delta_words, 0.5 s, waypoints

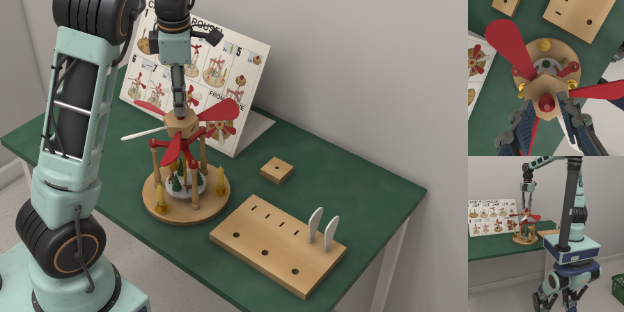R -115 781 1050, 0 100 1, 6 1 -100, 34. Base. Camera 1061, 0 67 75, 100 0 0

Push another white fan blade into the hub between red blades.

R right 62 up 26 near 38 ccw 7 B500500500
